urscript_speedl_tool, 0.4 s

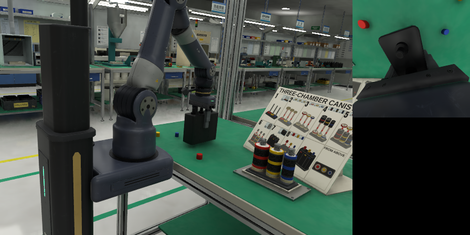R 124 319 1158, 0 100 0, -65 0 76, 59. Base. Camera 413, 2 25 97, 100 -7 0

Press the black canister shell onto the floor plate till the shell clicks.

speedl(in_tool([0.015, -0.118, -0.107, 0.01, 0.02, -0.57]), a=5)
rq_move(143)
set_base([0.000, 0.000, 0.000])
